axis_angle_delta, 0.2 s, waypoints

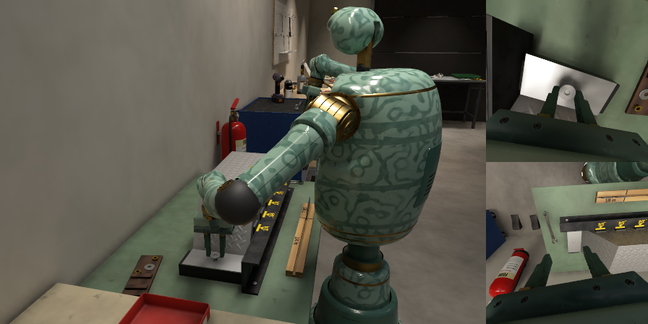R 402 -393 361, 21 13 -97, -50 87 1, 60. L 337 330 70, 0 -1 -100, 90 43 0, 30. Base. Camera -286 1103 667, 53 -79 -31, -83 -56 0

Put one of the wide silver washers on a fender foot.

right position: 0.0 0.0 0.0
left position: -0.1 0.1 -0.5; gripper: 0.0
